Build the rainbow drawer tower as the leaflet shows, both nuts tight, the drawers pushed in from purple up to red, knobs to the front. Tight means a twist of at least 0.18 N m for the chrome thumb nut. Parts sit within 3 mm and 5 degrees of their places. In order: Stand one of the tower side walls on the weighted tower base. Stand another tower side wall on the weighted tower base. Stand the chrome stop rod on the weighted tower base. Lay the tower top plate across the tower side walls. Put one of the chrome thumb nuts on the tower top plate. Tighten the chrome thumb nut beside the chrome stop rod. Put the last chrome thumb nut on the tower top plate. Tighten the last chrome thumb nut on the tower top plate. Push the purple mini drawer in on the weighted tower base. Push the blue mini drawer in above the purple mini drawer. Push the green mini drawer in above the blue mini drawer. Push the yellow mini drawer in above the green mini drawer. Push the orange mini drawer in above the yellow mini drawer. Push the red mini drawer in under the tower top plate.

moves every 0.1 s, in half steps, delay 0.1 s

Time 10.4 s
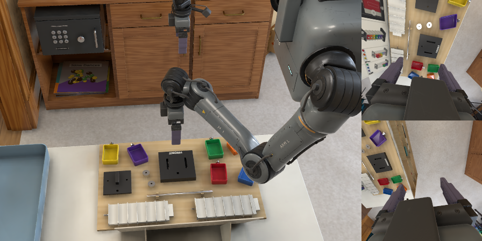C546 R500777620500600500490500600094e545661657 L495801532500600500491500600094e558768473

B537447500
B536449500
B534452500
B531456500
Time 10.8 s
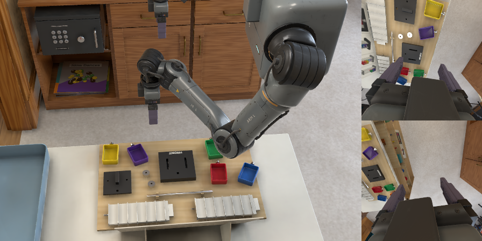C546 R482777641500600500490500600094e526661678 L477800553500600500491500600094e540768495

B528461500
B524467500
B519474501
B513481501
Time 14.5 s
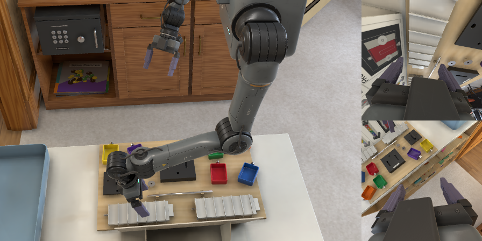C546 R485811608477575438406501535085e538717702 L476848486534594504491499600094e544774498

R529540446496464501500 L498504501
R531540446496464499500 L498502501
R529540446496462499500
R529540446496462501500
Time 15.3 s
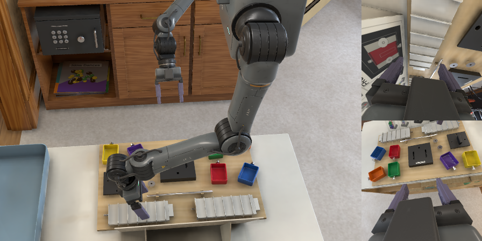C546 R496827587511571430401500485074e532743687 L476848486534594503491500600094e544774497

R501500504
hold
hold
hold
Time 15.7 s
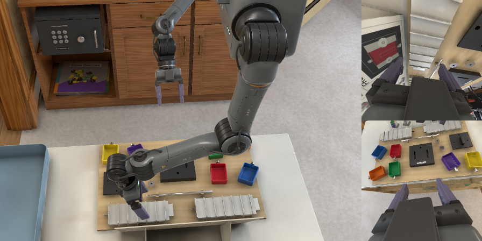C546 R497828587511571430401500484074e531744686 L476848486534594503491500600094e544774497

R500500500 L501532502499498498500
L501560502
L500556500
L501540498
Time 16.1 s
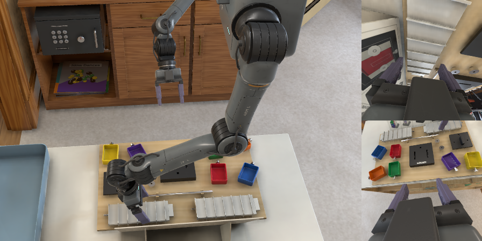C546 R497828587511571430401500484074e531744686 L476858487535594503490500600094e540773496

L499522498
hold
hold
L500500500500500500460
L500500500500500500460
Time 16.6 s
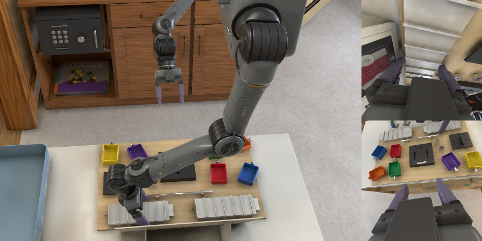C546 R497828587511571430401500484074e531744686 L476861486535594503490500600094e539773495

L500500500500500500460
hold
L500500500500500500460
L500500500500500500490
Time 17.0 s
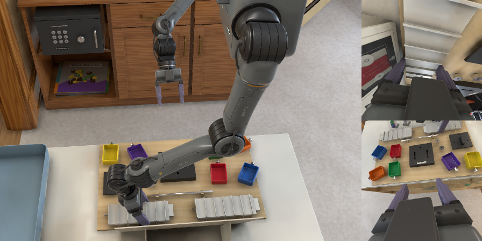C546 R497828587511571430401500484074e531744686 L476861486535594503490500600080e539773495

L500500500500500500490
L500500500500500500490
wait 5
L504454505
L505416511499500504500
L507432517499500517500
L508464521498500530500
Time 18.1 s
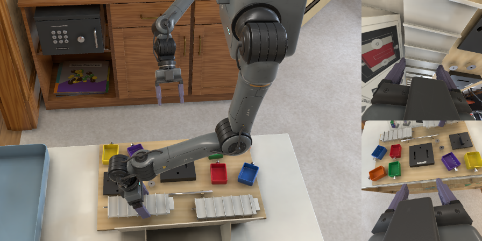C546 R497828587511571430401500484074e531744686 L476850488531595503490500600080e544774497

L511478524496500537500
L510482528496500538500
L510482528496500538500
L510482528496500538500e584486473
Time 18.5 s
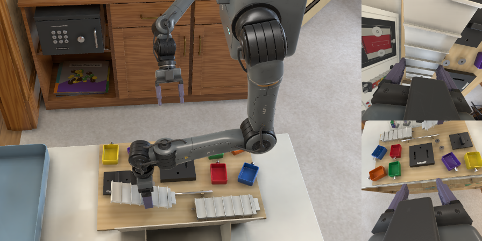C546 R497828587511571430401500484074e531744686 L479844495500600499490501600080e568774499

L510482528496500538500
L510482528498500538500
L509480533498502538500
L511480532496502538500
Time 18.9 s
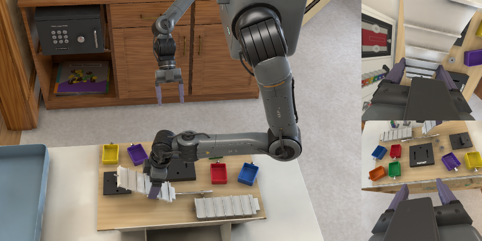C546 R497828587511571430401500484074e531744686 L481840502471596497490500600080e584769484

L512480530496500538500
L512480530498500538500
L513478532496500538500
L512478530496500538500
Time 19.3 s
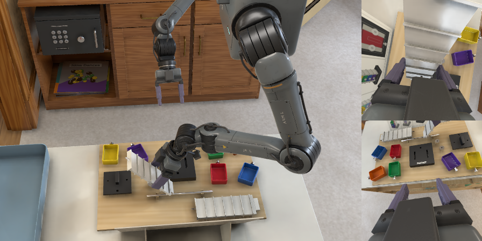C546 R497828587511571430401500484074e531744686 L484835508444583495490500600080e590763472

L512478530496500538500
L513480532496500537500
L512480534496500538500
L511482539496500538500
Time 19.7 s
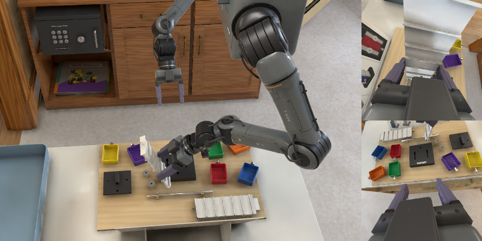C546 R497828587511571430401500484074e531744686 L487831515423563493490500600080e596761476

L519484561496500537500
L525486589496500537500
L524500593496500532500
L519512578499500525500
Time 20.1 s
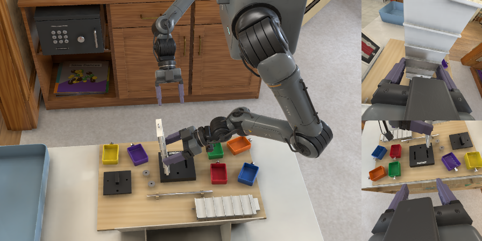C546 R497828587511571430401500484074e531744686 L492829532409540491490500600080e598763491

L510512543500500515500
L502508514
hold
L499502498
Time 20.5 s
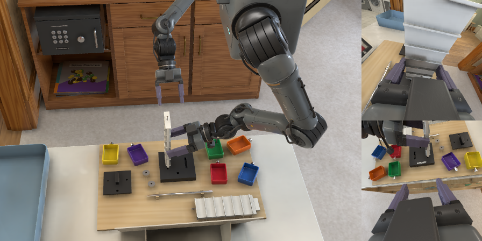C546 R497828587511571430401500484074e531744686 L493831538406534491490500600080e597764496

hold
hold
hold
L501506498
L501514498
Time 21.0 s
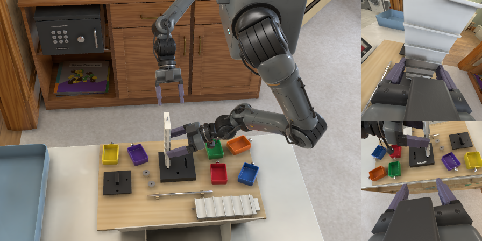C546 R497828587511571430401500484074e531744686 L493831538407534491490500600080e597764496

L500516500
L500514500
L500508500
hold
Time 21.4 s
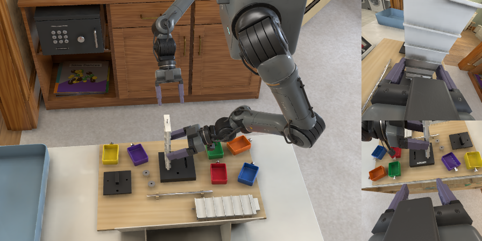C546 R497828587511571430401500484074e531744686 L493834537406534491490500600080e596765498

hold
L500506500
L500512500
L500512500
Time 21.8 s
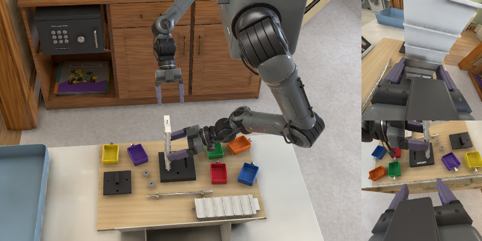C546 R497828587511571430401500484074e531744686 L493835537407534491490500600080e596765498

L500512500
hold
hold
L502504499500502500514
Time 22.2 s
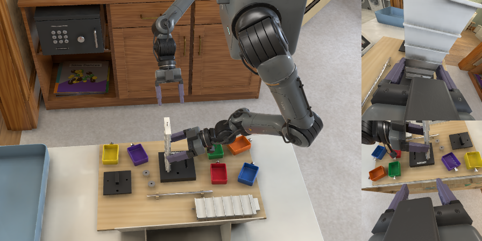C546 R497828587511571430401500484074e531744686 L493837537406534491490499600080e595765499

hold
L500504500499500498500
hold
hold
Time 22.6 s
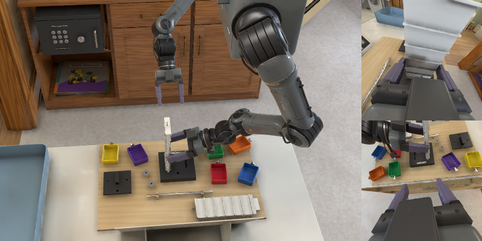C546 R497828587511571430401500484074e531744686 L493838537407535492491500600094e595765499

hold
hold
hold
L506500498
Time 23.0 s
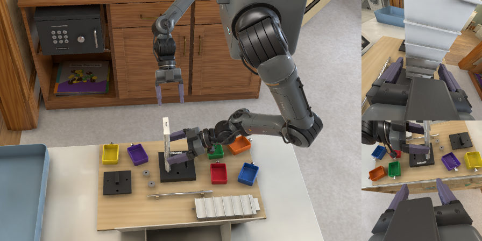C546 R497828587511571430401500484074e531744686 L493838537407535492491500600094e595765499

L527492499
L549486497501500496500
L551492490501500483500
L538502481502500470500
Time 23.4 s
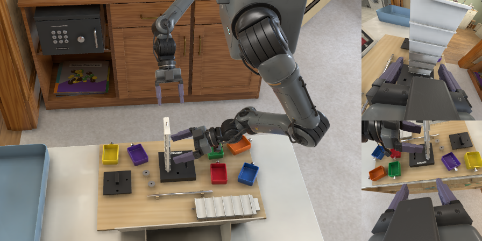C546 R497828587511571430401500484074e531744686 L502836536409540492491500600094e601762495

L530508475504500463500
L530510473504500462500e518482460
L533510470504500462500
L531510471504500462500
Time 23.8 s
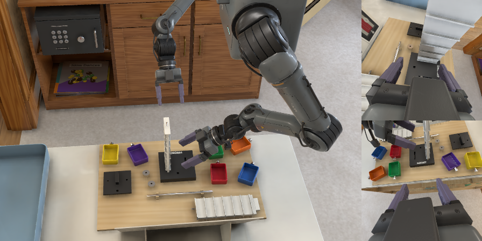C546 R497828587511571430401500484074e531744686 L508838530424565493491499600094e606757486

L534510472502500462500
L534508472502500462500
L534508472504500462500
L533508470504500462500
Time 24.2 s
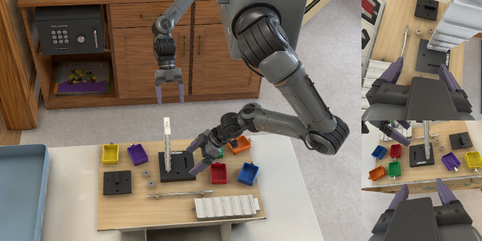C546 R497828587511571430401500484074e531744686 L516840524446584495491500600094e608754481

L534508472504500462500
L536506473504500462500
L536506471504500462500
L539506468504500462500
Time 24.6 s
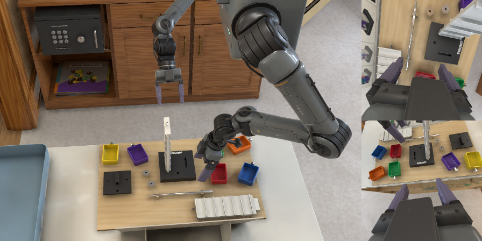C546 R497828587511571430401500484074e531744686 L524841518473596498491500600094e608753477

L547506460504500462500
L554506450504500462500
L559504444502500462500
L563504443502500462500
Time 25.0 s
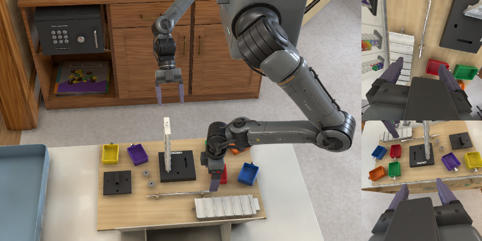C546 R497828587511571430401500484074e531744686 L536842507502600500491500600094e614750487

L564504445504500462500
L560506448504500462500
L546518458504500470500
L531530469502500479500
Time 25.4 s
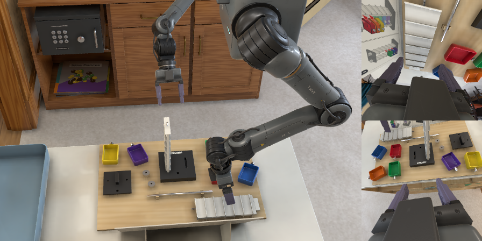C546 R497828587511571430401500484074e531744686 L549844495529596503491499600094e613752509

L517526485501500487500
L503514495
L498506499
L498504501
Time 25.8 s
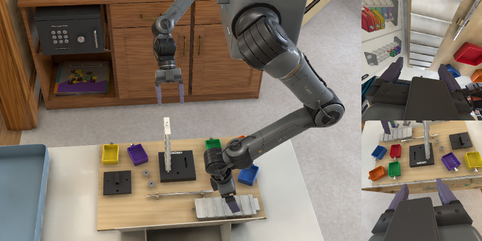C546 R497828587511571430401500484074e531744686 L551848493534594504491499600094e610754509

hold
hold
hold
L498532499498500501500
L498562499
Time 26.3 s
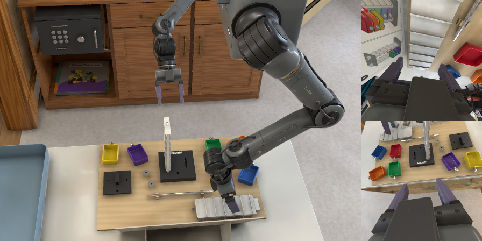C546 R497828587511571430401500484074e531744686 L551848493534594504491500600094e610754508

L499558498
L501540502
L501520502
hold
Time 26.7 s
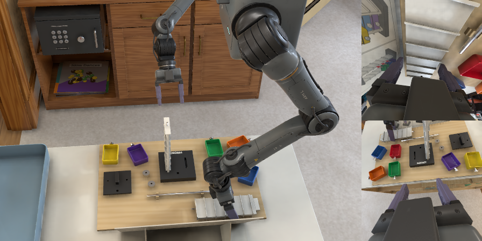C546 R497828587511571430401500484074e531744686 L551861493534594503491500600094e606758504

hold
L500500500500500500460
L500500500500500500460
L500500500500500500460
hold
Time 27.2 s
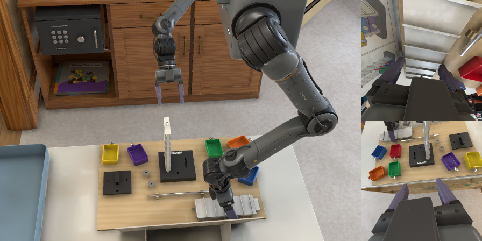C546 R497828587511571430401500484074e531744686 L550861493534594503491500600093e606758504

L500500500500500500460
L500500500500500500490
L500500500500500500490
L500500500500500500490
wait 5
L497456505
L495414512499500504500
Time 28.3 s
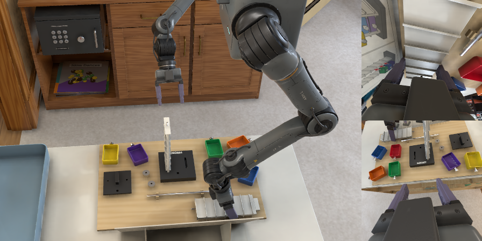C546 R497828587511571430401500484074e531744686 L550861493534594503491500600080e606758504

L488426518499500517500
L480458524498500530500
L474472532498500536500
L471474537496500538500
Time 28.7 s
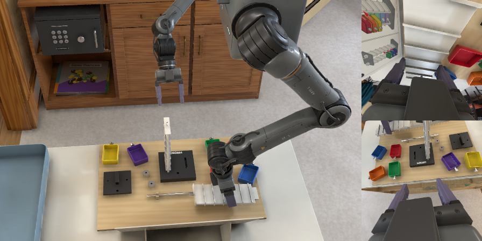C546 R497828587511571430401500484074e531744686 L548847497522598502491500600080e615750504

L470476542496500538500e527464403
L470474542498502538500
L471474543498502538500
L472474541496500538500
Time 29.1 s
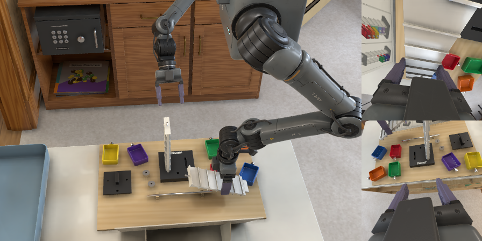C546 R497828586511571430401500484074e531744686 L541841506493600499491500600080e621743486

L473474539496500538500
L471474537496500538500
L469476538496500538500
L467480538496500538500
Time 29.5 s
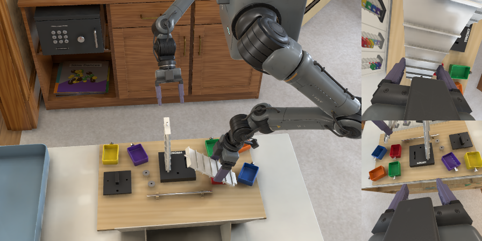C546 R497828587511571430401500484074e531744686 L534835516461592496491500600080e624739486

L465482539498500538500
L465484539498500536500
L463486537496500538500
L461488538496500538500
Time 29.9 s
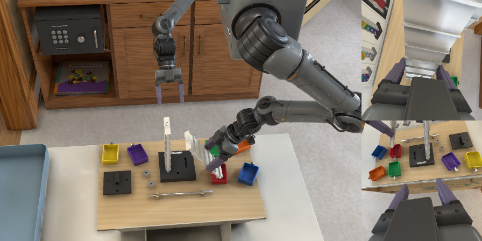C546 R497828587511571430401500484074e531744686 L526831525436577494491500600080e623741491

L460490536496500538500
L458492537496500538500
L460492536498500536500
L462494535498500536500
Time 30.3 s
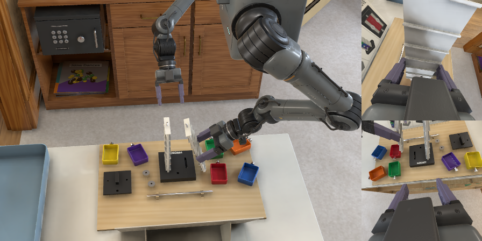C546 R497828587511571430401500484074e531744686 L517829533417555492490500600080e619747498

L465504531496500532500
L472512526497500526500
L485512514498500515500
L497508503
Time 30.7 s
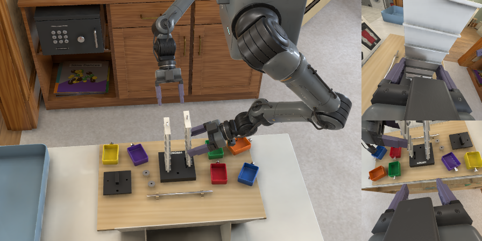C546 R496828587511571430401500484074e531744686 L510830539407535491490500600080e612753505

L500504500
L500502500
hold
hold
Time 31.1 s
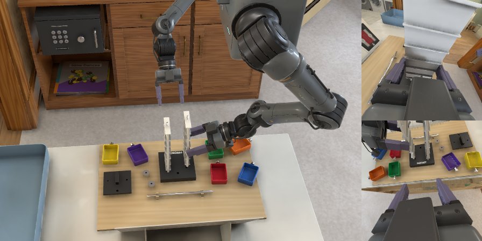C546 R497828587511571430401500484074e531744686 L510831539407534491490500600080e612753505

hold
hold
L499506498501502502500
L498512499502502501500
L498514499
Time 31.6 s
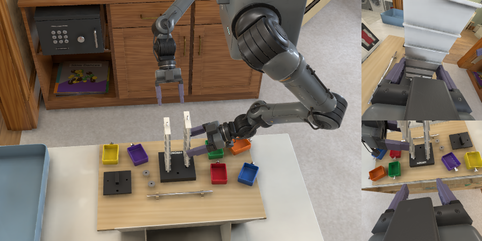C546 R497828587511571430401500484074e531744686 L510832539406534492491500600080e611754505

L500512500
L502508499
L500504500
hold
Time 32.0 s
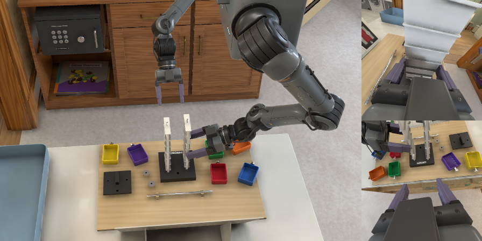C546 R497828587511571430401500484074e531744686 L510835539406534492491499600080e610755505

hold
L500504500
L500510500
L500514500
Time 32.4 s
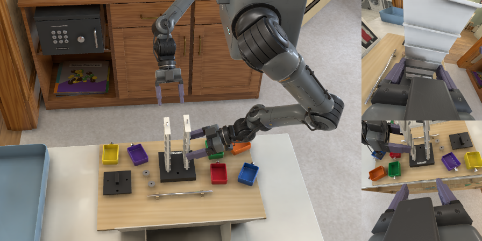C546 R497828587511571430401500484074e531744686 L510835539406534492491499600080e610755505

L500512500
L500506500
L500504500
hold
hold
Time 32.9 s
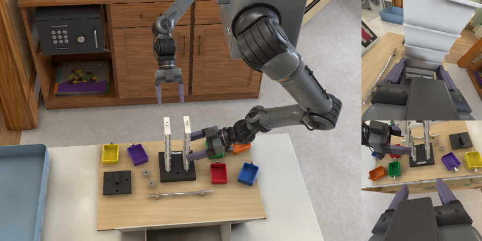C546 R497828587511571430401500484074e531744686 L510837539406534492491500600080e609756506

L500504500502500499514
hold
hold
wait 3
L500500500500500500500
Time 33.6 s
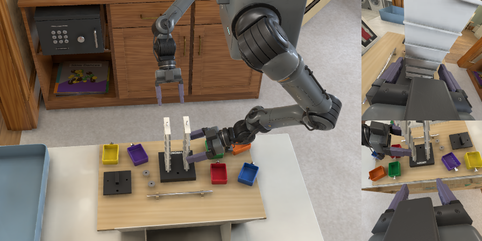C546 R497828587511571430401500484074e531744686 L510838539406534492491499600094e609756506

hold
hold
hold
L527490501
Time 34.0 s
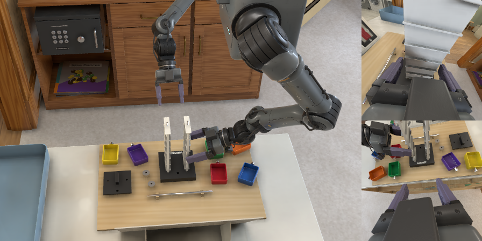C546 R497828587511571430401500484074e531744686 L510838539406534492491499600094e609756506

L551480496
L552482465501500489500
L534486428500500479500
L521488403501500475500
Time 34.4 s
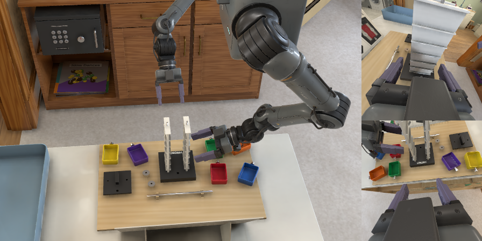C546 R497828587511571430401500484074e531744686 L519834534408539492491499600094e617749498

L513492399503500472500
L500498411504500468500
L486504427502500464460
L485506454502500464460
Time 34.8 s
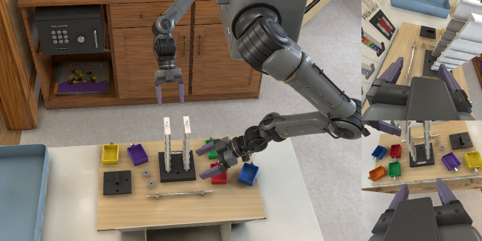C546 R497828586511571430401500484074e531744686 L520833513420560493491499600094e621742482

L490510480502500464460
L491512490502500462500
L489512491504500462500
L487512491504500462500
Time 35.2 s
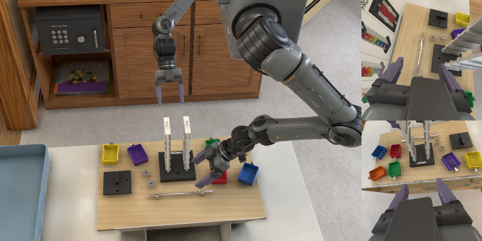C546 R497828587511571430401500484074e531744686 L518835508437577494491500600094e619743479

L486512494504500462500
L485512498504500462500
L485512498504500463460
L483512499504500463461
